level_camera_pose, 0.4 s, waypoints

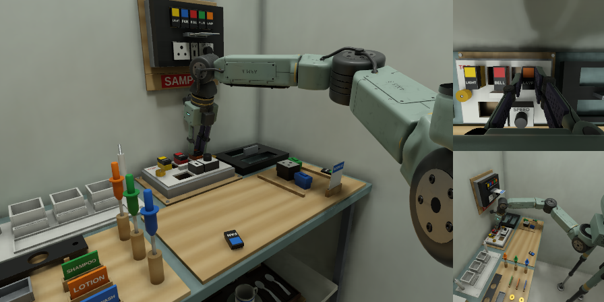R -96 264 805, -17 96 22, 77 0 63, 23. Base. Camera 343, 0 32 95, 100 1 0
R476566451483596522577500563023 B500500500

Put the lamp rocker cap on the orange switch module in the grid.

R476566451483596522577500563038
